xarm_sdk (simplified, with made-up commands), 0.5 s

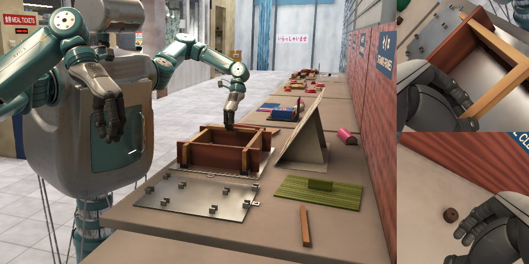R 489 -297 272, 0 0 -100, 99 -16 0, 25, tips 15 27 124, 21 67 125, 4 67 125. L 245 479 104, -5 13 -99, -34 93 14, 9, tips 15 -35 124, 22 -58 125, 4 -58 125. Base. Camera 1076 -742 456, -61 75 -25, 77 63 0
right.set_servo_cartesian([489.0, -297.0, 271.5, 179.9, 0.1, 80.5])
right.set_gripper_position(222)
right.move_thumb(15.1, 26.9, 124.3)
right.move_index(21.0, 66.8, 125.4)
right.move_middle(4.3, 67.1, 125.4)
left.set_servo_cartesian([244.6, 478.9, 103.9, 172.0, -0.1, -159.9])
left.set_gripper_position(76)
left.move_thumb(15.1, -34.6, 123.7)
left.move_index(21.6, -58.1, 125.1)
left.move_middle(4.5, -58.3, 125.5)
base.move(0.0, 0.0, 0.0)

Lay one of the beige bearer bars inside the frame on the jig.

right.set_servo_cartesian([489.1, -297.1, 271.1, 179.9, 0.1, 80.5])
right.set_gripper_position(225)
right.move_thumb(15.2, 26.6, 124.4)
right.move_middle(4.3, 67.3, 125.4)
left.set_servo_cartesian([248.0, 480.6, 71.0, 170.1, 0.6, -160.7])
left.set_gripper_position(0)
left.move_thumb(17.2, -52.2, 117.0)
left.move_index(20.6, -46.5, 120.8)
left.move_middle(4.4, -51.7, 122.7)
